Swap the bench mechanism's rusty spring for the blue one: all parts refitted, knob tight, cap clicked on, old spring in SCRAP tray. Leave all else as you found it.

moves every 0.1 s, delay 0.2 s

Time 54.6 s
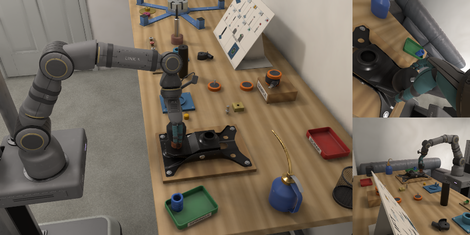C540 R500673445501598521496521402075t513496605i520583605m505583605e419612448

R499500501500553501500i500495500m500495500
R499500500500533501500t499504500i500495500m500495500
R499500499500516500500t499504500i500495500m500495500
Rt500504500i500495500m500495500
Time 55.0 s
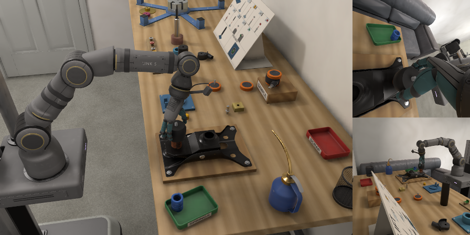C540 R500673446515598515431521431065t513500605i520578605m505579605e431621451

Rt500499500i500499500m500495500
Rt500502500i500498500m500499500
R501500499500497500500t501510500i499495500m500497499
R501500499500483500500t501517500i499492500m500494499
R501499499500465500500t501517500i499492500m500492499
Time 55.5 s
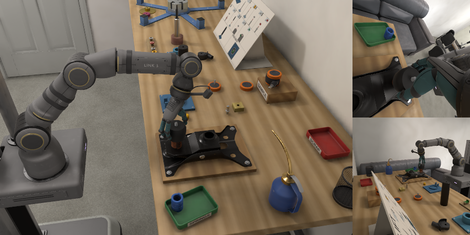C540 R500673445516598513425521437061t512501605i520575605m505575605e433622451

R501499498500448500500t501517499i499490500m500490499
R502499498500437500500
R502499499500431500500i500490500
R502499499501429500500t500517499
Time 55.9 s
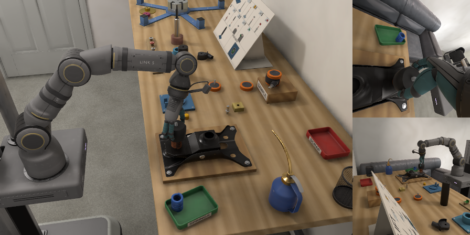C540 R500674445510598518452521415057t513504605i520574605m505574605e428618451

R502499500501428500500
R502499500501428500500
R501500500501429500500
R501500500501429500500
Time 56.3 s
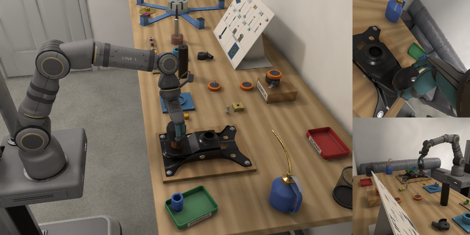C540 R500674445494598520525521405057t513504604i520573605m505573605e416610447

R501500501501429500500
R501500501501429500500
R500500501501429500500
R500500500501429501500
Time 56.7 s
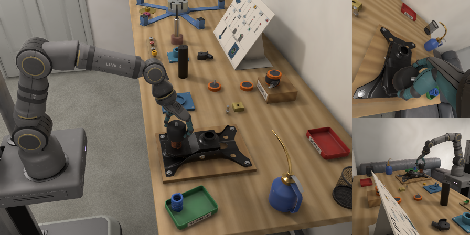C540 R500673446480598506593521471057t514504604i521573605m505574605e408607442

R500500500501429501500
R500500500501428501500
R499500500501428501500t497516499e535518480
R499500500501428502500
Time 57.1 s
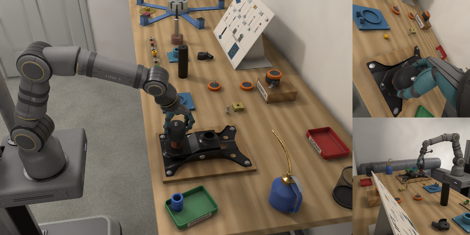C540 R500673446483598487582521553057t514504604i521574605m505574605e411608437

R499500499501428502500
R499500499501428502500t498512500i499492500m500494500
R499500499500429501500t500504500i500497500m500498500
R499500498500431501500t500499500i500501500m500501500
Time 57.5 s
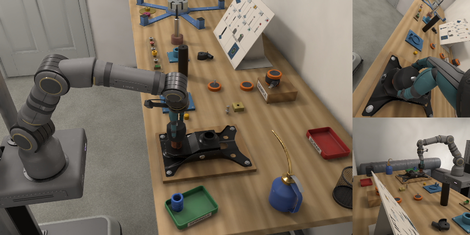C540 R500673446499598479509521597057t513504604i521574605m505574605e424615431

R499500498500443501500t500499500i500501500
R499500498499459501500t500498500i500501500m500501500
R500500499499487501500t500497500i500502500m500502500
R500499499499513501500t500494500i500505500m500505500
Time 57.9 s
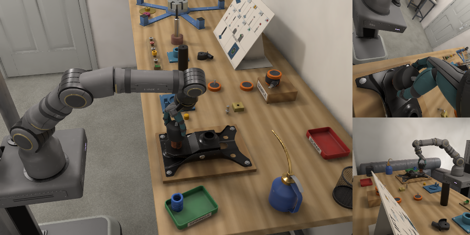C540 R500673446515598485433521571060t514503604i521576605m505576605e435624431

R501499500500540501500t499493500i499508500m500508500
R501499501500557500500i499505500m500506500
R501499501500567500500m500502500
R502499500500571500500
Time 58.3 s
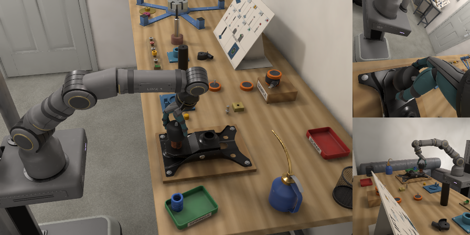C540 R500673445513598484437521574071t513497604i521582605m505581605e435624431

R502499499500572500500t500501500
R502499499500571499500
R502499499500571499500
R502499499501571499500
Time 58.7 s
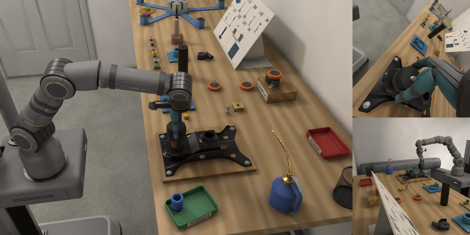C540 R500673445496598479516522596076t513495604i520583605m505583605e423615431

R501500498501571499500
R501500498500571499500
R501499498500571500500
R501499499500571500500
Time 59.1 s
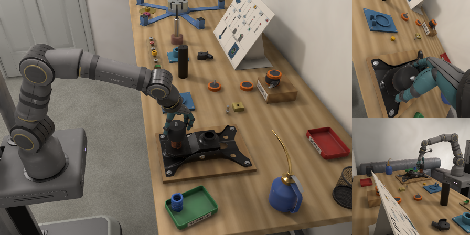C540 R500673445482598487579522557075t513496604i520583605m505583605e411608437

R501499498500571500500
R500500498499572499500
R500500498499572499500
R500500499499572500500
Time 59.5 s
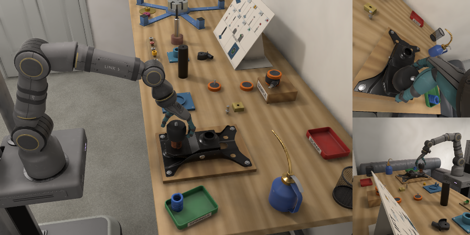C540 R500673445479598508591522465075t513496604i520583605m505583605e408607441

R499500499499572500500
R499500499499572500500
R498500499499572500500
R498500500500570500500t500503500i500497500m500497500
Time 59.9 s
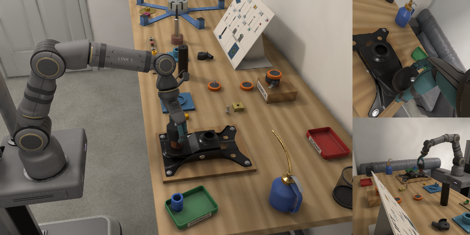C540 R500673445493598521529522407075t513496604i520583605m505583605e416610446

R499500501500563500500t500505500i500495500m500495500
R499500501500553501500t500505500i500495500m500495500
R499500500500533501500t500505500i500495500m501495500
R499500499500515501500t500505500i500495500m501495500
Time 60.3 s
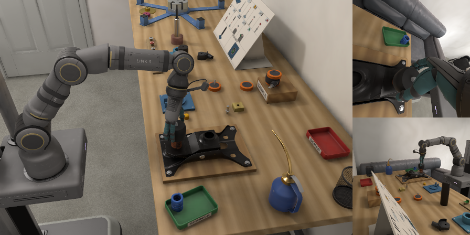C540 R500673445512598518447521418069t513499605i520580605m505581605e429619450

R500499499500504500500t500505500i500495500m500495500
Rt499500500i500495500m500495500
Rt500504500i500498500m500499500
R500500500500497500500t501511500i500496500m500496499
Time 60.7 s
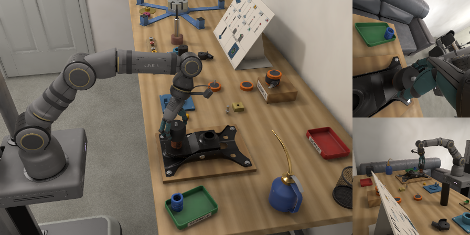C540 R500673445515598514425521437060t513503604i520575605m506575605e433622450

R501500500500483500500t501518499i499493500m500493499
R501500499500466500500t501518499i499492500m500492499
R501499498500448499500t501518499i499490500m500490499
R501499498500437499500
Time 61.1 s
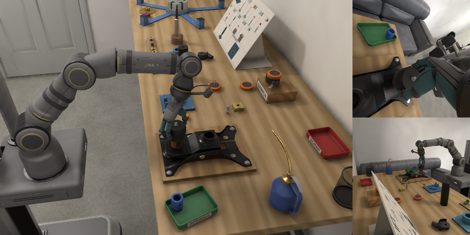C540 R500673445514598514429520432057t513505604i520574605m505575605e432622450

R502499499500431500500t500518499
R502499499500429500500m500491499
R502499499501428500500
R502500500501428500500
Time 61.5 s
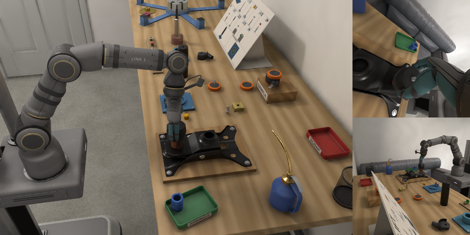C540 R500673446502598520492521402057t514505604i520574605m505574605e422614449

R501500500501429500500
R501500500501429500500
R501500500501429500500
R501500500501429500500
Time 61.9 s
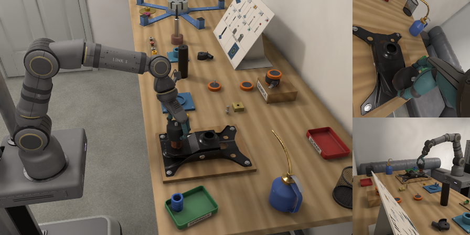C540 R500673446484598514571521433057t513505604i520574605m505574605e411608444

R501500500501429500500
R500500500501429500500
R500500500501429501500
R500500500501428501500t498518499
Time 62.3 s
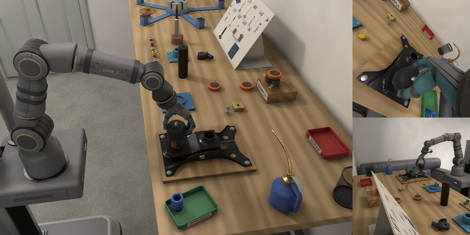C540 R500673446479598499598521502057t514505604i520574605m505574605e408607439

R500500500501428501500
R500500500501428501500
R499500499501429501500
R499500499501429502500t498513499i500493500m500493499
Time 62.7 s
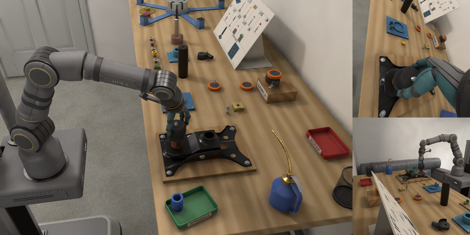C540 R500673446488598482559521578057t514505604i520574605m505574605e417611434

R499500499500428502500t499504500i500498500m500498500
R499500499500430501500t500499500i500501500m500501500
R500500499500443501500t500499500m500501500
R500500499500460501500t500498500i500501500m500501500
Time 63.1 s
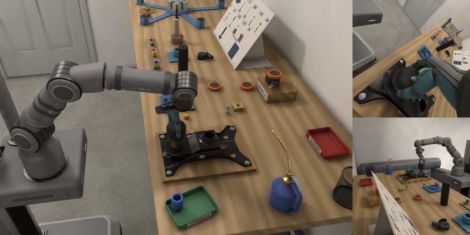C540 R500673446508598481466521592058t514505604i520574605m505575605e430620431

R500500499499487501500t499498500i500502500m500502500
R500499499499513501500t499494500i500505500m500505500
R500499500500539500500t499492500i500507500m500508500
R501499500500557500500t499495500i500505500m500505500
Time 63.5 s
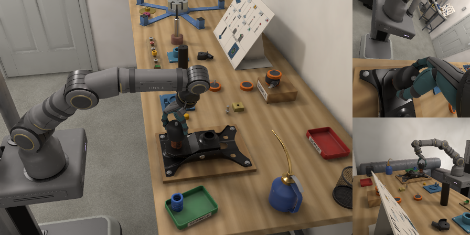C540 R500673446516598487423521561062t515502604i520577605m505577605e437626433

R501499500500567500500
R502499500500571500500
R502499500501572500500
R502499499501572500500
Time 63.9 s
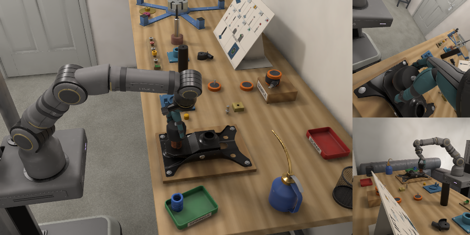C540 R500673445506598479472521594076t513495604i520583605m505583605e430619431

R502499499500571500500
R502500498500571500500
R501500498500571499500
R501499498500571499500
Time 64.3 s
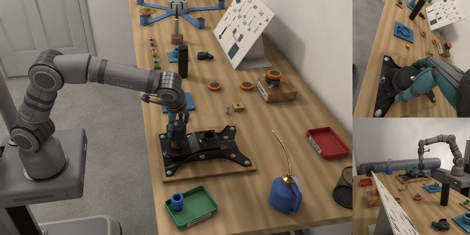C540 R500673445487598483556522580076t513495604i520583605m505583605e417611434

R501499499500571499500
R501499499500571499500
R501499498500571499500
R500499498499571500500
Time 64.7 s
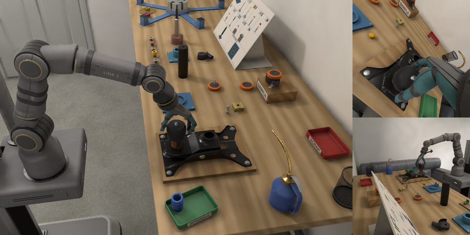C540 R500673445478598499597522507076t513495604i520583605m505583605e408607440

R500500498499572500500
R500500498499572500500
R499500499499572500500
R499500499499572500500
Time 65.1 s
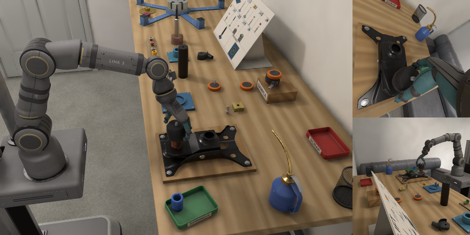C540 R500673445485598516567522429076t513495604i520583605m505583605e411608444

R499500500499572500500
R499500500499570500500t499503500i500496500m500497500e536525507
R498500501500563500500t499505500i500494500m500495500
R498500500500553500500t500505500i500495500m500495500
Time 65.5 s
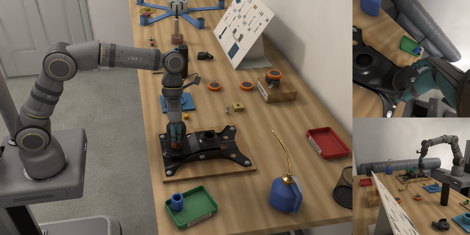C540 R500673445503598521485521403076t513495604i520583605m505583605e423614449

R499500499500534500500t500505500i500495500m500495500
Rt500505500i500494500m500495500
Rt500505500i500494500m500495500
Rt500499500i500499500m500498500
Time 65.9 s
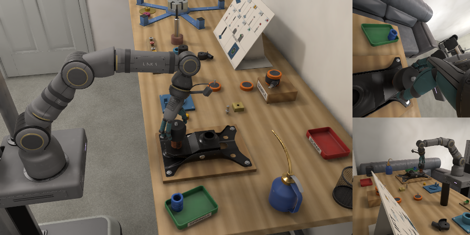C540 R500673445516598514428521434064t513501605i520577605m505578605e432621450

Rt501506500i499497500m500497500
R500500500500497500500t501513500i499494500m500495499
R500500499500483500500t501519499i499491500m500492499
R501499499500466500500
R501499498501448500500t500518499i499489500m500491499
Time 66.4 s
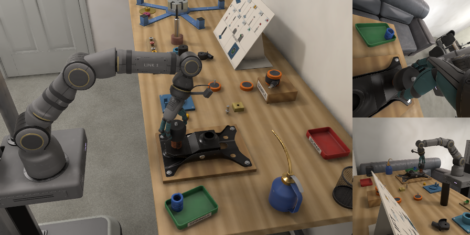C540 R500673445516598513426521436058t513504604i520574605m505575605e432622450

R502499498500437500500
R502499499500431500500
R502499499500429500500
R502499499501429500500
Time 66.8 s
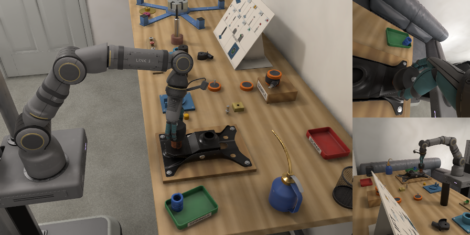C540 R500673445506598520471521407057t513504604i520573605m505574605e425616449

R501500500501429500500
R501500500501429500500
R501500500501428500500
R501500500501428500500
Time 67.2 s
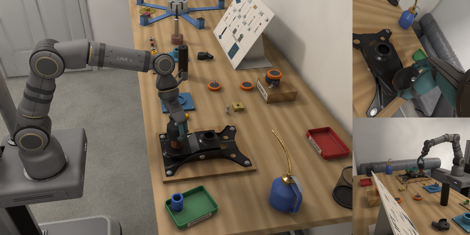C540 R500673446488598517554521419057t513504604i520573605m505574605e413609445

R501500500501429500500
R501500500501429500500
R500500500501429500500
R500500500501429500500
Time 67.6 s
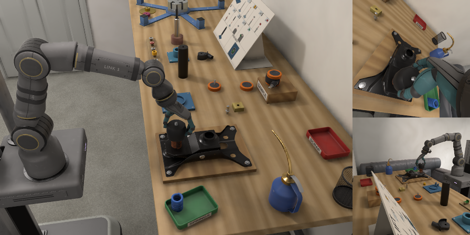C540 R500673446478598501597522492057t513505604i520574605m505574605e408607440

R500500500502429500500
R500500500502428500500
R499500500502428500500t498518499i499490500m501491499
R499500500501428501500
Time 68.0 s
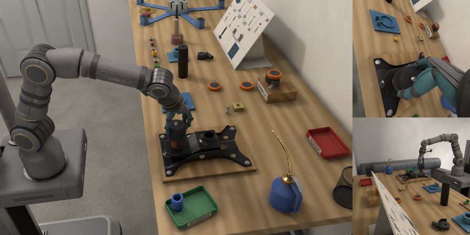C540 R500673446484598485575522562057t513505604i520574605m505574605e414609436

R499500499501429501500
R499500499501429501500
R499500498501431501500
R500497499500443501500
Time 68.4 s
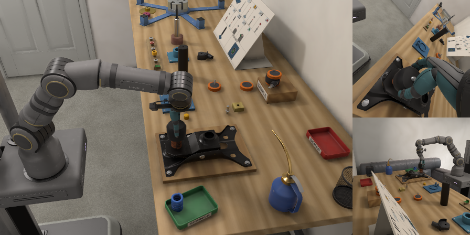C540 R500673446503598479487522597057t512505604i521574605m506574605e427617431

R500495499500458501500
R500495499500476501500t501517499
hold
hold
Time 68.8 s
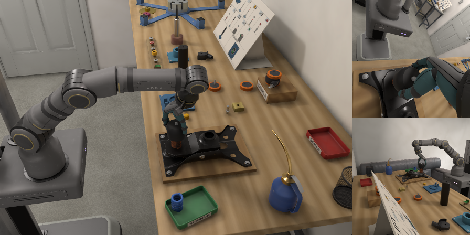C540 R500672445516598486425521563056t512505604i521574605m506575605e436625432

R500499500
hold
R500497500500501500500
R500488500500506500500
R500477500500513500500
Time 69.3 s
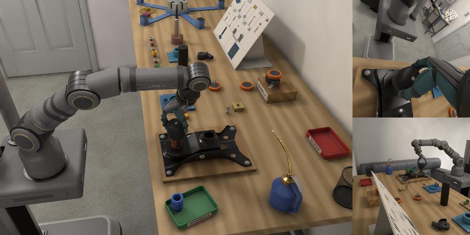C540 R500672445517598488420521556056t512505604i521574605m506575605e438627433

R500466500500519500500
R501461501500522500500t502517499m499490499
R499461508500524500500
R497466518500525500500
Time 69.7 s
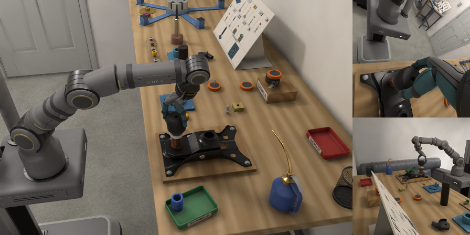C540 R500663445515598485430521568056t512505604i521574605m506575605e437626433

R494478534500525500500
R492489549500525500500
R490498558500525500500
R489502561501525500500
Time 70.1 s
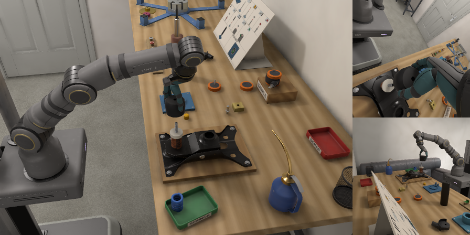C540 R499652453510598481454521586056t513505604i520574605m505574605e435624435

R489511559501527500500
R490521555501529500500
R492535545500531500500
R495547534500531500500
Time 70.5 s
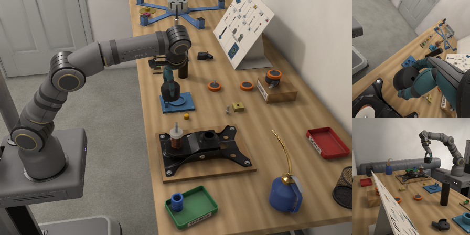C540 R495653473504598479480521596056t513505604i520574605m505574605e427616440

R497556520500529499500
R499560511501527499500
R500561504501525499500
R500559500500523500500
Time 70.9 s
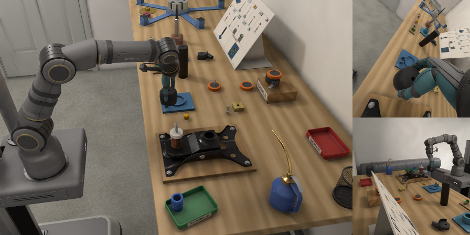C540 R493671487495598479522521595056t513505604i520574605m505574605e420612443

R500548498500518500500
R500535498500512500500
R500523499500506499500
R500516499t500513500i499492500m501493500
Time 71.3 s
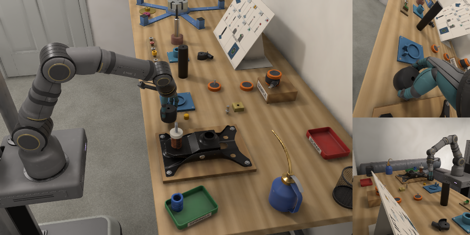C540 R492691488490598482546521586056t513505604i520574605m505574605e420612444

R500509499t500504500i500497500m500498500
R501505499500500500500t500499500i500501500m500501500
Rt500499500i500501500
Rt500499500i500502500m500502500
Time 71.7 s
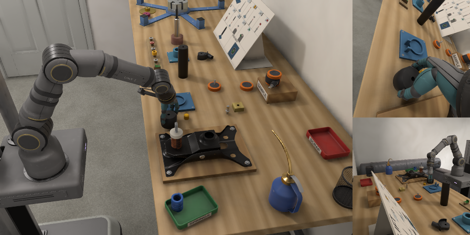C540 R492696488490598482549521585057t513504604i520574605m505575606e421613445

R500500500t500498500i500502500m500502500
Rt500494500i500506500m500506500
Rt500492500i500507500m500507500
Rt500494500
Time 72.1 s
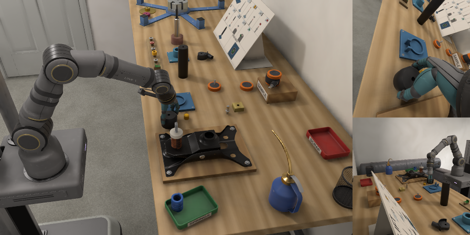C540 R493697488489598482549521585063t513501604i520577605m505577605e422613445

Rt500498500
R500497499500501500500m501501500
R500487499500503500500
R500473499500507500500
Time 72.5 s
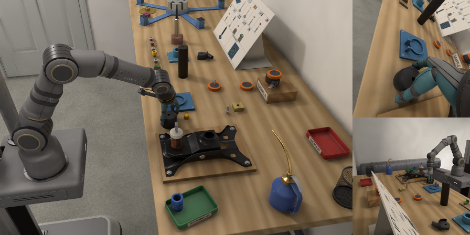C540 R492697488489598482549521585076t513495604i521583605m505583606e422613445

R501457500500510500500
R501447499500513500500
R501441495500516500500
R502440490501518499500
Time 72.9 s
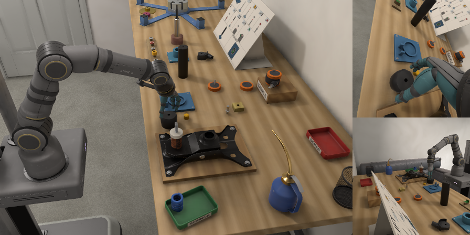C540 R492689488488598483555521581076t513495604i521583605m506584606e418611445

R504444481502519498500
R506450471503519497500t500503500i499497500m500498500
R507462458503519496500t500505500i499495500m500492500
R509473449504519495500t500505500i500495500m500490500
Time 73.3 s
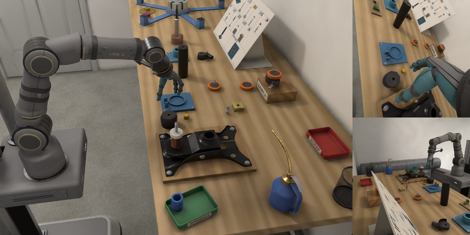C540 R493668485486598487571519567076t513495604i521583605m506584606e410607445

R510486443504518494500t500505500i500496500m500496500
R510494440504517493500t500505500i500495500m500497500
R510500439503516492500t500503500i500499500
R510504443503516492500t500508500i500497500m500495499
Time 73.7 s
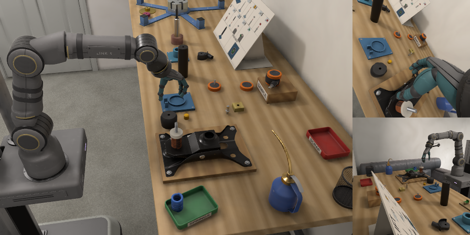C540 R497656466491599495588510547062t513502605i520577605m506576606e403605442

R508515457502516494500t500502500i500499500m500499500
R505526473501516497500t500508500i500495500m500496500
R502535488500516499500t500498500i500499500m500501500
R501539496500516500500
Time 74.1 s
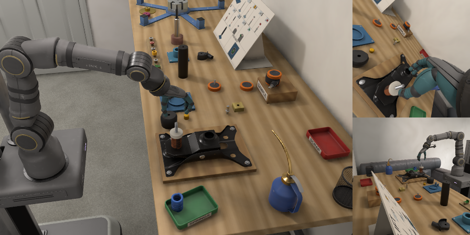C540 R500659447499600500596501529054t513507605i520574605m506573605e398604440

R500537500500514500500
R500531501500512500500i500501500
R500519500
R500509500
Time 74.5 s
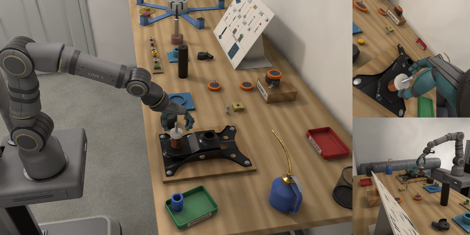C540 R500673445500600500600500510055t513506605i520573605m506573605e399604440

hold
hold
hold
Rt500503500i500498500m500497500
Rt500505500i500496500m500495500
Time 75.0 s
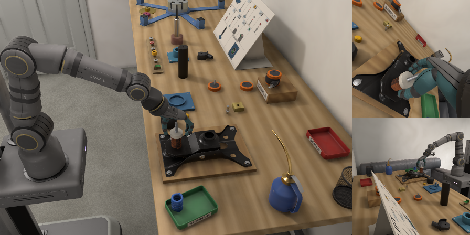C540 R500676446500600500600500506055t513505605i520573605m506573605e400605440

Ri500496500m500495500
Rt500504500i500495500m500495500
Rt500504500i500495500m500495500
Rt500504500i500495500m500495500
Rt500504500i500495500m500495500
